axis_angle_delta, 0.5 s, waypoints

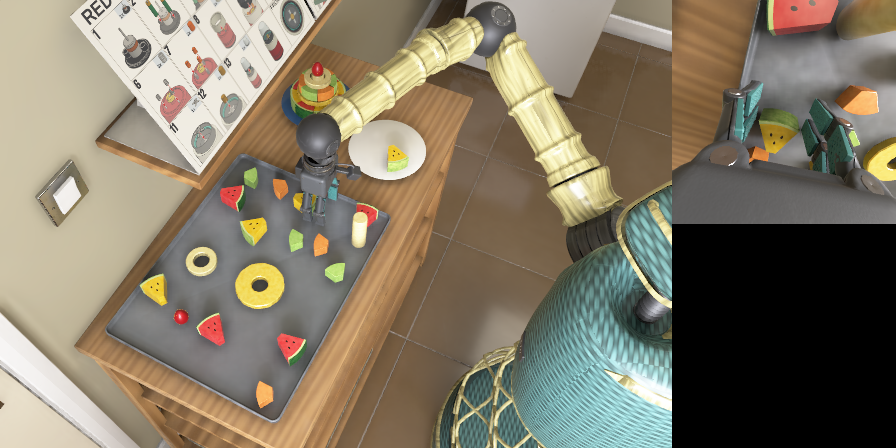R 680 -196 898, 0 -1 -100, 16 99 -1, 63. Camera 481 570 2036, 11 -53 -84, -97 -22 1

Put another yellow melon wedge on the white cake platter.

position: -0.1 -0.1 0.6; gripper: 4.7
